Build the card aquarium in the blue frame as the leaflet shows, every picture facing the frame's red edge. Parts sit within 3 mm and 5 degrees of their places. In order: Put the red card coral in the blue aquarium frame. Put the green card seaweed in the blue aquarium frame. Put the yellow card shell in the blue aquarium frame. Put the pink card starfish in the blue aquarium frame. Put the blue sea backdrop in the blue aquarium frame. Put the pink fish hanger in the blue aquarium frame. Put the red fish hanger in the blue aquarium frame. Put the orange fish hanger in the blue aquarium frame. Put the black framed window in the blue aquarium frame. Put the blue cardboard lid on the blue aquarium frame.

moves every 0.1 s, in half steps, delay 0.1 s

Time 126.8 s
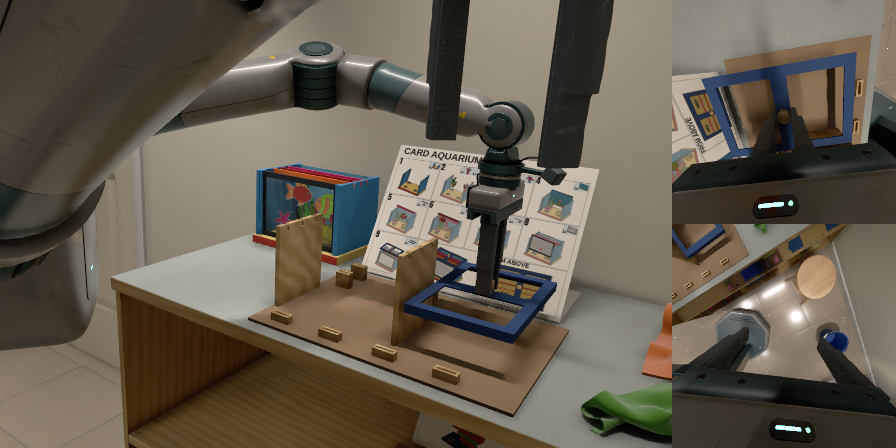C515 R533515350500600499535500406128e502482280 L571583466500600500444500417022e496504505

L491318509
L480322524
L471334542
L461362555500504500500
L458394561500512500500
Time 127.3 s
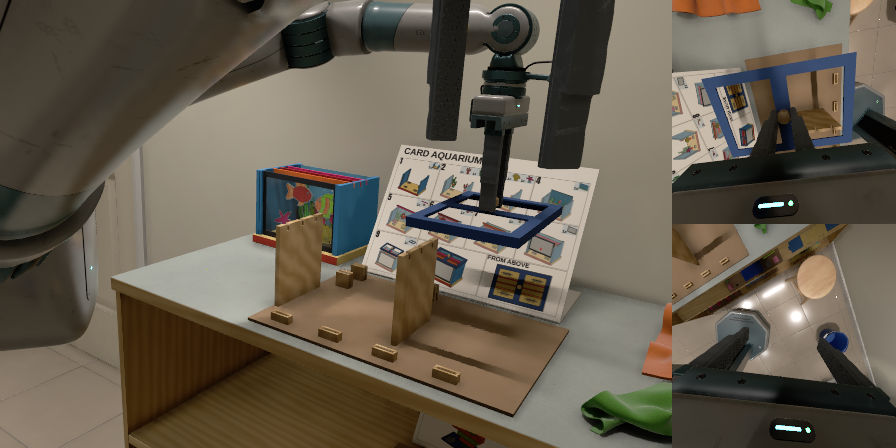C515 R533515349500600499535500406128e502482280 L569550470500600500443500418022e491487503

L452424568500526500500
L447442577500542500500
L435454598500554500500
L421464620501562502500e429490600
L407470639501564502500e416494613
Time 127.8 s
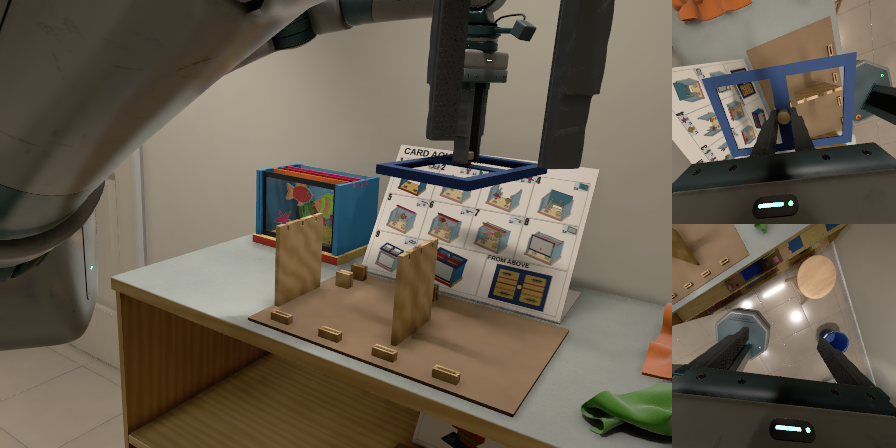C515 R534515349499600499535500406128e502483280 L559536485501600500426501432022e481479514

L401476649499564503500e407502615
L398480652499562503500e402510613
L399482654501562502500
L399482654501562502500
L396484653501562502500
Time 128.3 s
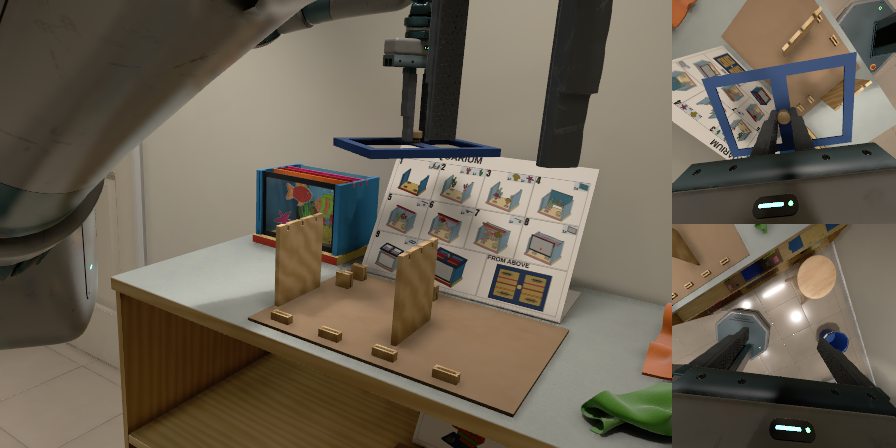C515 R533515350500600499535500406128e502483280 L541531513501600500405501469022e463479537

L397484655501560502500
L397484655500562500500e400526574
L397484655501562502500e401524563
L396484653501562502500e406522554
L402486646501562502500e409512542
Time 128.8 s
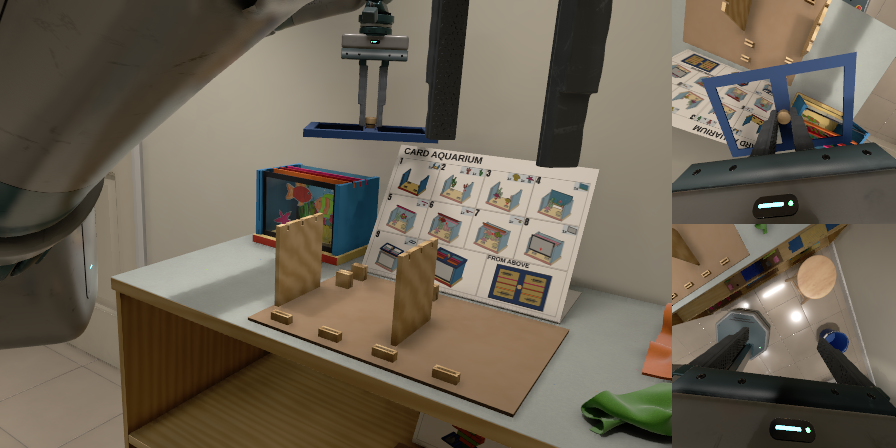C515 R533514350500600499535500406128e502483280 L522529543501600499401501511022e443484554

L408490636501564502500e419512535
L423498615502564499500e436514529
L437506593502562499500e452520524
L450516573503550501500
L457524564501536502500
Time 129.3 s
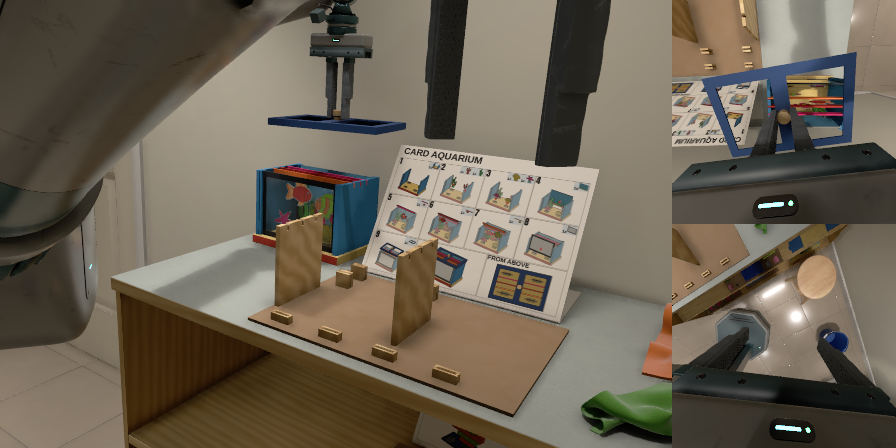C515 R533514350500600499535499406128e502483280 L507528567501600499414501550022e427487562

L457550564
L454578567
L458606561
L467620548
L479606527e469548519
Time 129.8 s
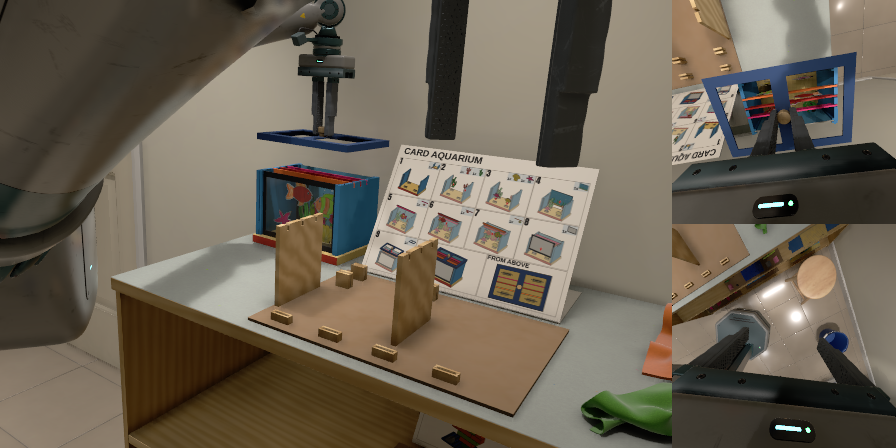C515 R533514350500600499535499406128e502483280 L499541580500600499420500560022e419495567

L488582512502500499500
L495548502
hold
hold
hold
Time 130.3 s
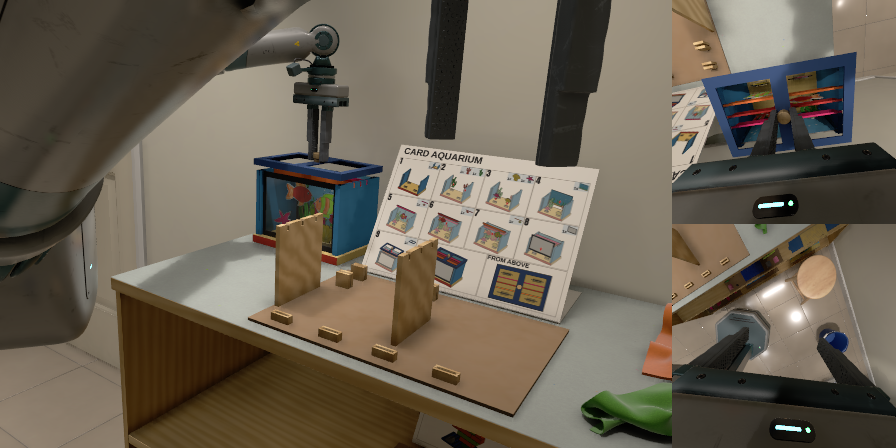C515 R533514350500600499535499406128e502483280 L497554583500600500420500560022e414502570

L499500498
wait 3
L498496496
hold
hold
L498498496
hold
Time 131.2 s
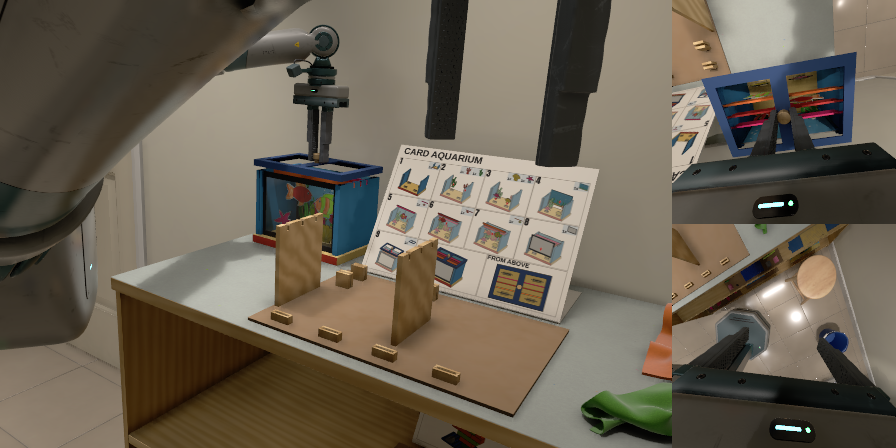C515 R533514350500600499535499406128e502483280 L497555582500600500420500560022e414502570

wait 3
L499502498
L497506499
L497510499
L497512499
L499512498
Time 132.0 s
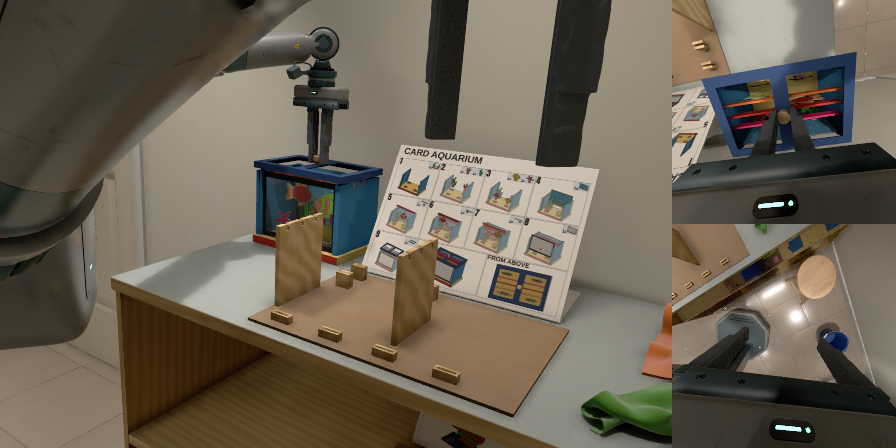C515 R533514350500600499535499406128e502483280 L497556582500600500420500560022e414503570

L499512498
L499512498
L499510498
L499510498
L497510499
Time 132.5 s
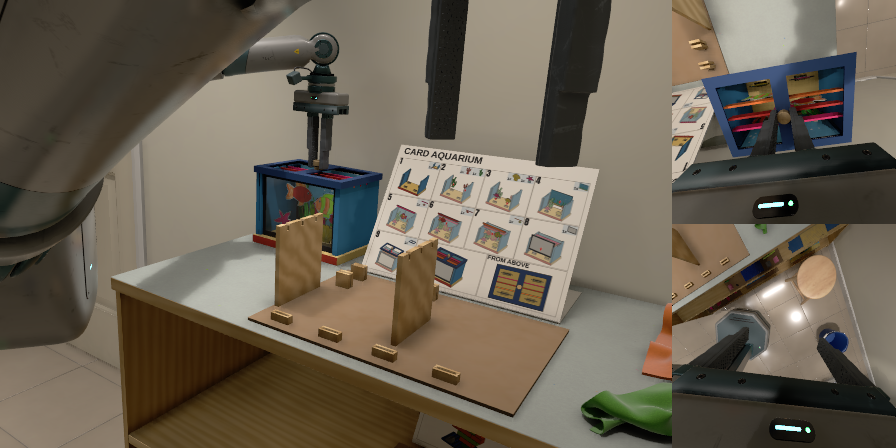C515 R533514350500600499535499406128e502483280 L497559582500600500420500560022e414504570

L497508499
L497506499
hold
hold
L499500498500500500520
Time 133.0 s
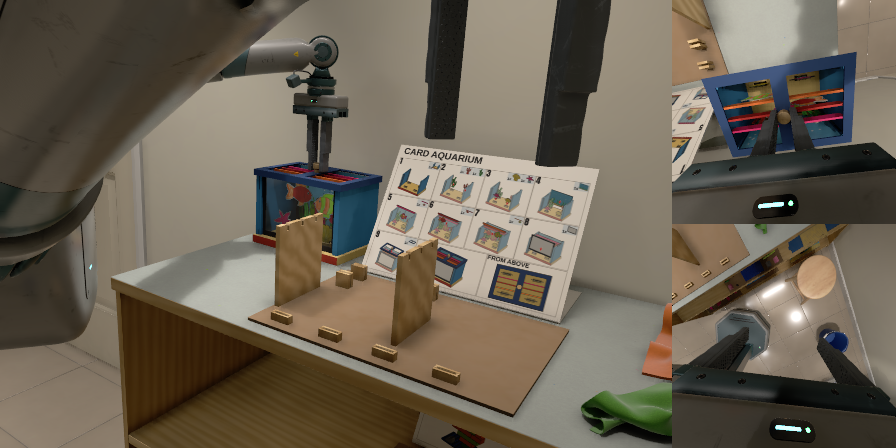C515 R533514350500600499535499406128e502483280 L497560582500600500420500560022e414505570

hold
hold
hold
L497496499500500500510
L497486499
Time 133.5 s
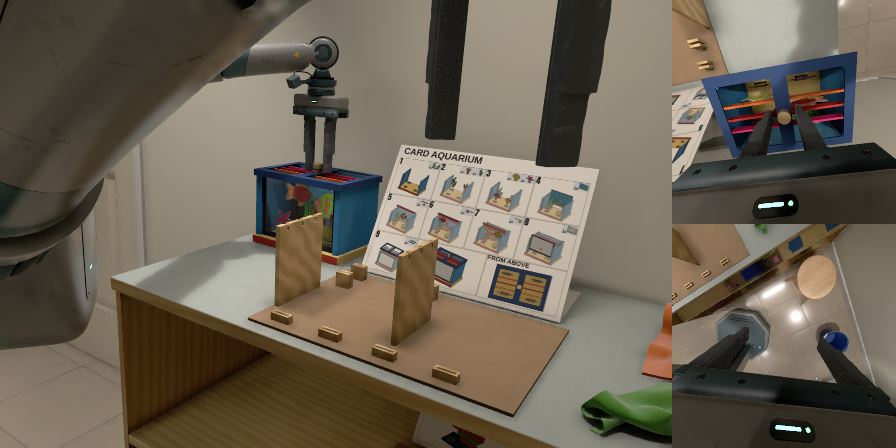C515 R533514350500600499535499406128e502483280 L498561582500600500420500560053e414505571

L497470499500500500526
L497436497
L496402495500500500526
L486374480e510446484
L474356461500500500517e501438482
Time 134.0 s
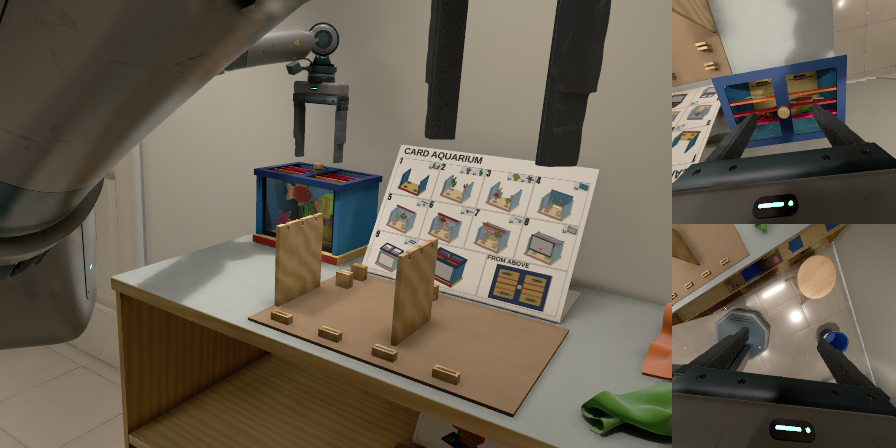C515 R533514350500600499535499406128e502483280 L497551582500600499420501560105e414502570

L459360440e485436482
L451372426501500502506e471432480
L451400430501500502500e470440483
L459428444e476454487
L473456464
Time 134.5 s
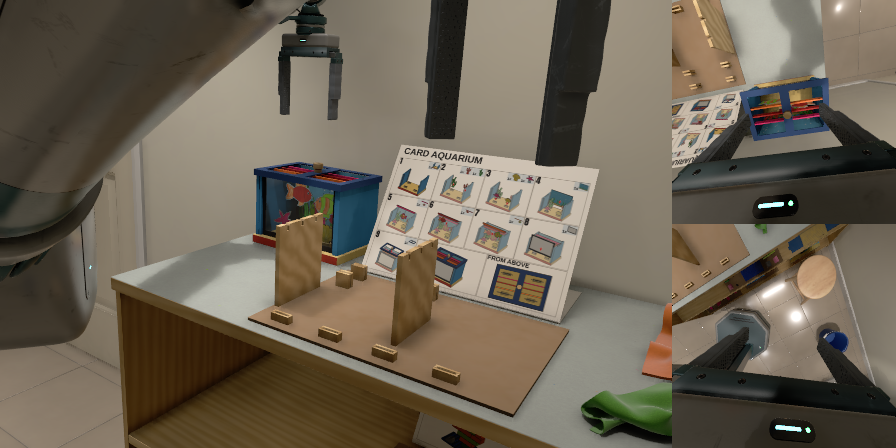C515 R533514350500600499535499406128e502483280 L490527571500600500420500560128e411490567

hold
hold
hold
hold
hold
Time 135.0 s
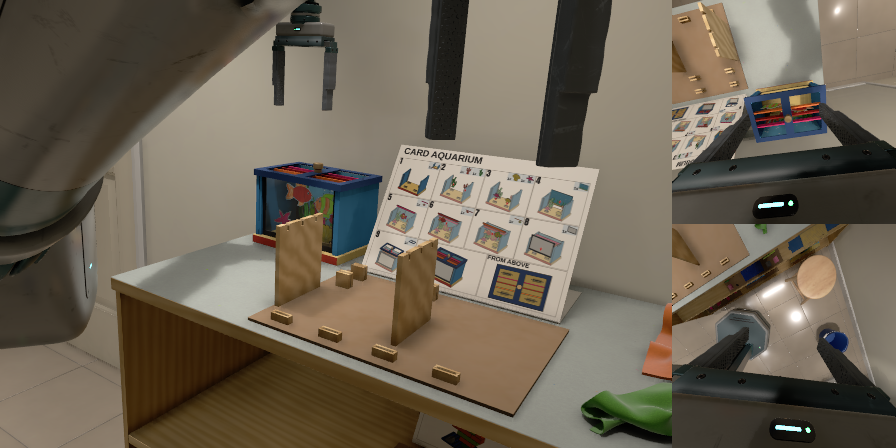C515 R533514350500600499535499406128e502483280 L488523568500600500420500560128e409487566

hold
hold
hold
hold
hold
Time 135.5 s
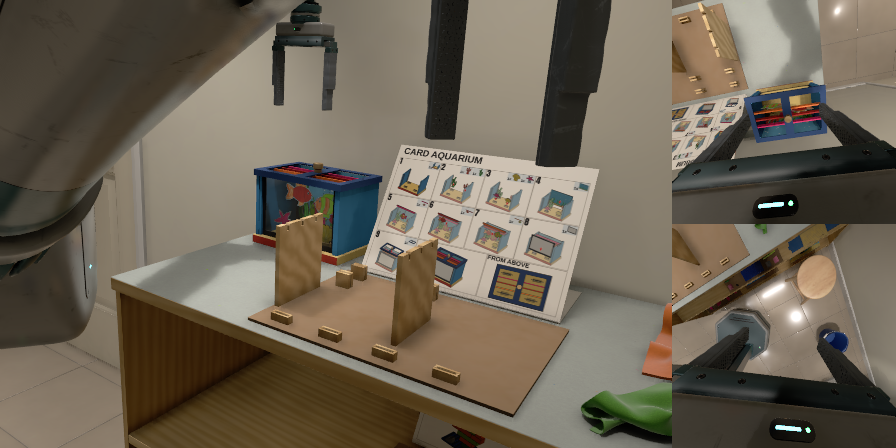C515 R533514350500600499535499406128e502483280 L488523568500600500420500560128e409487566

done
